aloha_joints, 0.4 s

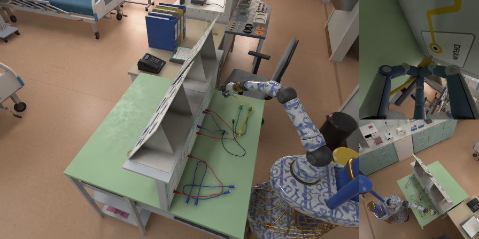R joints 46 57 1 67 31 13 -11, 626 -523 60, 59 -41 -69, 24 -73 64, 2, tips 0 -10 133, 8 4 130, -7 6 134. Torso joints 465. Base. Camera 527 788 1185, 21 -62 -75, -95 -32 0
[0.799, 0.988, 0.021, 1.162, 0.547, 0.224, -0.190, 0.02, 0.000, -0.010, 0.133, 0.008, 0.004, 0.130, -0.007, 0.006, 0.134, 0.465, 0.000, 0.000, 0.000]

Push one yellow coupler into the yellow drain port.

[0.843, 1.018, 0.089, 1.113, 0.534, 0.253, -0.257, 0.00, 0.000, -0.004, 0.130, 0.008, 0.004, 0.130, 0.000, 0.000, 0.129, 0.465, 0.000, 0.000, 0.000]
